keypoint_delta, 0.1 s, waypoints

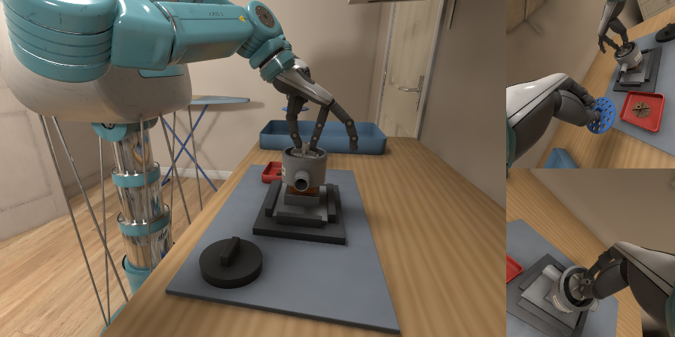R 105 142 512, 0 100 0, 98 0 -22, 47, tips 15 28 125, 16 54 126, 5 127 121. L 114 98 767, 8 99 -9, -63 12 77, 0, tips 15 -38 124, 21 -54 125, 4 -54 125. Base. Camera 298, -1 35 94, 100 2 0

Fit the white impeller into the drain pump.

R499507501515501496486501503t500503499i501497499 L501500499502500499497501505t502481493i499513494m500507496 B500500500
